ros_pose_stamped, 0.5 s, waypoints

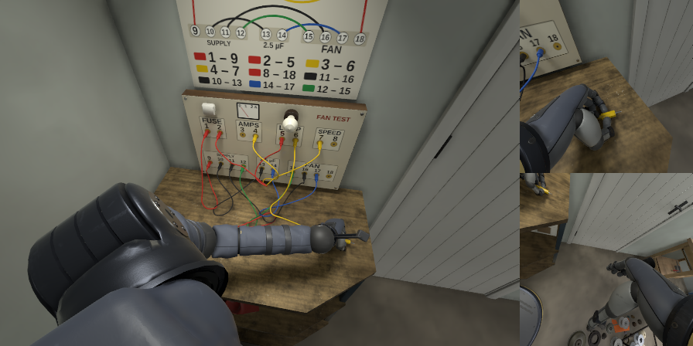R 361 -193 160, -14 -6 -99, 98 10 -14, 96, tips 15 -12 123, 21 106 124, 4 106 125, -13 107 122, -28 104 102. L 561 162 13, 28 -38 -88, -81 -59 0, 1, tips 17 -34 106, 18 -57 108, 6 -43 68, -9 -40 61, -21 -40 55. Base. Head 49 46. Camera 103 61 728, 46 53 -72, 76 -65 0
right_pose: {position: {x: 0.3608, y: -0.1928, z: 0.1598}, orientation: {x: -0.667, y: -0.741, z: 0.068, w: 0.032}}
right_gripper: {position: 0.0960}
right_thumb: {thumb_x: 0.0150, thumb_y: -0.0121, thumb_z: 0.1231}
right_index: {index_x: 0.0211, index_y: 0.1057, index_z: 0.1242}
right_middle: {middle_x: 0.0040, middle_y: 0.1063, middle_z: 0.1253}
right_ring: {ring_x: -0.0125, ring_y: 0.1067, ring_z: 0.1216}
right_little: {little_x: -0.0281, little_y: 0.1044, little_z: 0.1022}
left_pose: {position: {x: 0.5609, y: 0.1615, z: 0.0126}, orientation: {x: 0.864, y: -0.440, z: 0.217, w: 0.111}}
left_gripper: {position: 0.0013}
left_thumb: {thumb_x: 0.0174, thumb_y: -0.0340, thumb_z: 0.1061}
left_index: {index_x: 0.0184, index_y: -0.0575, index_z: 0.1079}
left_middle: {middle_x: 0.0063, middle_y: -0.0431, middle_z: 0.0684}
left_ring: {ring_x: -0.0095, ring_y: -0.0400, ring_z: 0.0606}
left_little: {little_x: -0.0207, little_y: -0.0400, little_z: 0.0549}
base: {forward: 0.0000, left: 0.0000, turn_left: 0.000}
head: {pan: 0.860, tilt: 0.799}

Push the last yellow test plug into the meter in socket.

right_pose: {position: {x: 0.3605, y: -0.1929, z: 0.1599}, orientation: {x: -0.667, y: -0.741, z: 0.067, w: 0.032}}
right_thumb: {thumb_x: 0.0149, thumb_y: -0.0120, thumb_z: 0.1231}
right_ring: {ring_x: -0.0126, ring_y: 0.1067, ring_z: 0.1216}
left_pose: {position: {x: 0.5306, y: 0.2027, z: 0.0841}, orientation: {x: 0.902, y: -0.354, z: 0.219, w: 0.115}}
left_gripper: {position: 0.0000}
left_thumb: {thumb_x: 0.0185, thumb_y: -0.0395, thumb_z: 0.1036}
left_index: {index_x: 0.0194, index_y: -0.0530, index_z: 0.1054}
left_middle: {middle_x: 0.0064, middle_y: -0.0443, middle_z: 0.0640}
left_ring: {ring_x: -0.0104, ring_y: -0.0410, ring_z: 0.0579}
left_little: {little_x: -0.0209, little_y: -0.0407, little_z: 0.0522}
head: {pan: 0.857, tilt: 0.798}
